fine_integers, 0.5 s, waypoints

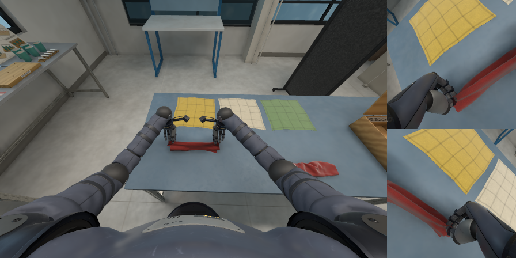R 505 -130 53, -52 1 -85, 85 -1 -52, 0, tips 16 42 123, 20 55 125, 4 55 124, -12 51 122, -28 53 110. L 509 120 54, -53 1 -85, -85 1 53, 0, tips 15 -43 122, 21 -57 125, 4 -56 125, -12 -52 122, -28 -54 109. Base. Head 0 54. Camera 123 0 715, 58 0 -81, 0 -100 0
50507,-12950,5268,-19225,-18958,5382,0,1583,4196,12254,2049,5512,12487,401,5459,12429,-1245,5099,12179,-2790,5323,10952,50854,12049,5376,18899,-19210,-5593,0,1545,-4338,12246,2068,-5682,12479,417,-5560,12454,-1218,-5188,12180,-2786,-5372,10933,0,0,0,-5,9478

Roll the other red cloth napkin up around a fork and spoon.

48007,-12949,5268,-18520,-18267,6237,3,1616,4714,12063,2060,5061,12336,409,5454,12464,-1246,5185,12181,-2781,5320,10953,47854,12051,5376,18134,-18455,-6546,0,1597,-4745,12112,2071,-5221,12322,432,-5545,12382,-1219,-5182,12181,-2778,-5368,10933,-2,-1,-2,-16,9476
